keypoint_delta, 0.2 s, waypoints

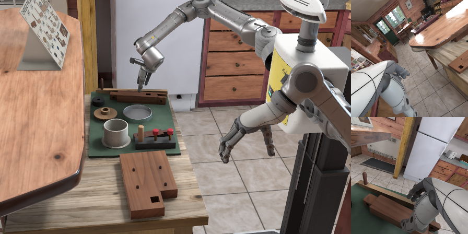R -114 1068 2038, -26 97 1, 4 0 100, 56, tips 13 15 134, 25 87 136, 6 87 135, -11 88 131. L 214 697 1002, 0 100 0, 98 0 18, 104, tips 9 10 133, 25 -112 135, 6 -113 135, -11 -113 131. Base. Camera 1163, 3 52 86, 100 -5 0

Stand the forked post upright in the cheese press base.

R500504498500500504500500496t500500500i500500500m500500500r500499500 L501500500499500500499500500 B500501500
